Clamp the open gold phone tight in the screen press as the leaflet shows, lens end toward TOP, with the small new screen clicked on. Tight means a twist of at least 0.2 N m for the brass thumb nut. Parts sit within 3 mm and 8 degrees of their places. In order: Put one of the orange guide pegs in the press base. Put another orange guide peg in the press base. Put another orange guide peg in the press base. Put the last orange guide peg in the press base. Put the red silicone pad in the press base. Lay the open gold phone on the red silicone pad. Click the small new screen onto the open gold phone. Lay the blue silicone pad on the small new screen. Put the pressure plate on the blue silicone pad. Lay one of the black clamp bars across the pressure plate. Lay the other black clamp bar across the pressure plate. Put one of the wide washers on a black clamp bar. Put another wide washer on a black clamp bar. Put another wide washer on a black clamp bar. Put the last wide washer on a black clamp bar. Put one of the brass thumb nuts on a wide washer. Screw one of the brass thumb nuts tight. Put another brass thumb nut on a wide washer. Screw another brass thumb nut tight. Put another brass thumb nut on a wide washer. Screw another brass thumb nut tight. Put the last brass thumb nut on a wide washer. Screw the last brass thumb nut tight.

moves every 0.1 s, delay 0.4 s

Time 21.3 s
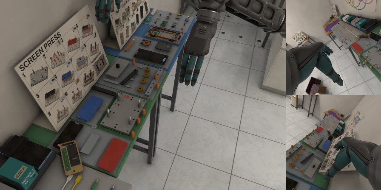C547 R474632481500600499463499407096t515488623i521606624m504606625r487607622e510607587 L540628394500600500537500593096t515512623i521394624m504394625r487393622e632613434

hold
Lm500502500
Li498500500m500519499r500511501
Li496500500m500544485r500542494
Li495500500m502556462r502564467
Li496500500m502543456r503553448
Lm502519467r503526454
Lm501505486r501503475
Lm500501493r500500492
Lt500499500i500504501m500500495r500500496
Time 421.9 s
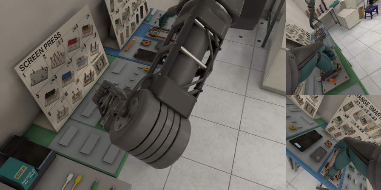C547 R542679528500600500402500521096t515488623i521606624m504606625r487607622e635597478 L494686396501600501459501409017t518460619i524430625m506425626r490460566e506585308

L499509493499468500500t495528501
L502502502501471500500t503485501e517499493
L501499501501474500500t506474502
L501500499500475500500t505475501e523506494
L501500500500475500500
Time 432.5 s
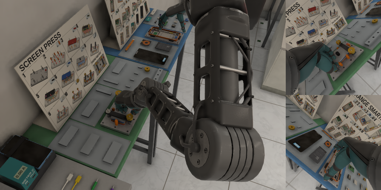C547 R542679528500600500402500521096t515488623i521606624m504606625r487607622e635597478 L493686398499600502579502439019t523463620i524430625m506429625r490460566e537595304

L499500502500481500500t509486502
L499500502499481500500t514477503
L500500499499482500500t513479502
L500500500500487500500t507489500
L500500500500494500500
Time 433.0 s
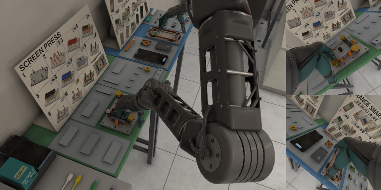C547 R542679527500600500402500521096t515488623i521606624m504606625r487607622e635597478 L493688394500600500590500457056t499501622i524430625m506429625r490460566e542598306

hold
L500500500500499500500
hold
hold
hold
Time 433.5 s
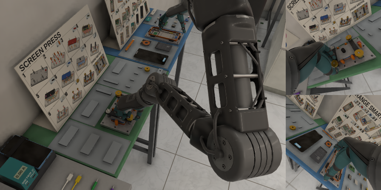C547 R542679527500600500402500521096t515488623i521606624m504606625r487607622e635597478 L493688394501600500597499478033t515477624i524430625m506429625r490460566e549604310

Lt500496500i500504500m500505500
hold
Lt500496500i500504500m500505500
Lt500496500i500504500m500505500
Lt500496500i500504500m500505500
Lt500496500i500504500m500505500
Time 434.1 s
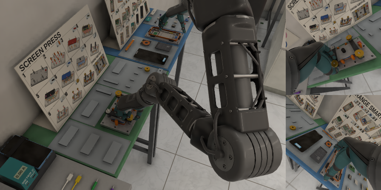C547 R542679527500600500402500521096t515488623i521606624m504606625r487607622e635597478 L494688394501600500598499478029t515476624i524431625m506431625r490460566e550605311

Lt500498500i500499500m500500499
Lt502483495i499508498m499509496r500499499
Lt504467486i498516494m499516492r500500497
L500500500t506458478i497523491m499522489
L500500500500502501500r500500497
L500500501500507501500t506459478i495523490m500521489r500500497
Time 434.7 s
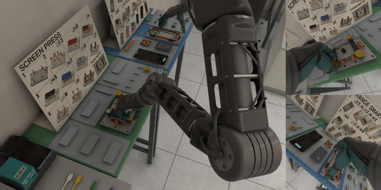C547 R542679527500600500402500521096t515488623i521606624m504606625r487607622e635597478 L493688394501600500598499478020t515471625i524436626m506437626r490460566e550605311

L500499502500513500500i494521491
L500499502500516500500i495522491r500500497
L502500503500516500500
L503500505500516500500t504460478r500499497
L504500507501516500500
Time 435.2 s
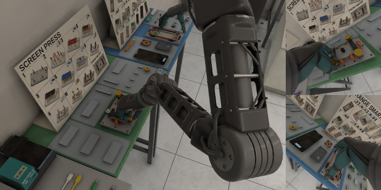C547 R542679527500600500402500521096t515488623i521606624m504606625r487607622e635597478 L494688395500600500597500474012t515467623i525438625m502440624r490460562e549604310

L505500509501517499500
L506500509502516499500t499461479i494523490m501518491r500499498
L506500510502510499500
hold
Lt501462479i491516493m503518490r500499499
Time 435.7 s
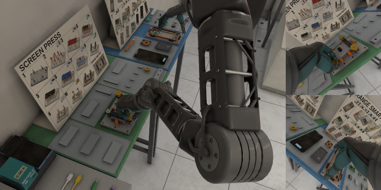C547 R541679527500600500402500521096t515488623i521606624m504606625r487607622e635597478 L494688394499600498586500449012t520467623i526438625m504441624r490459558e541598306

hold
Lt501464480i491513494m504518490r500499500
L500500506t500475489i494508497m505513493r500501503
L498500503t497498499i497498500m505501498r500501505
L497500502501499499500t496512502i499491501m504492500r500503507
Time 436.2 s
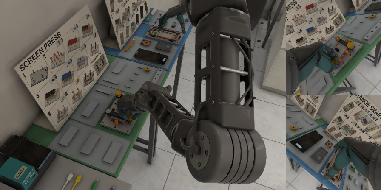C547 R542679527500600500402500521096t515488623i521606624m504606625r487607622e635597478 L494688394499600498578499437007t520465623i530444624m501442625r490458556e537595304

L495500500501496500500t496513502i497490501m505491500r500502507
L497500499500491500500t496512501i497491500m503491500r500501505
L500500498500487500500t497508500i498496500m503495500r500500503
L501500500500486500500t499502500m501499500
L500500500500486500500t500498500i501501500e513511506
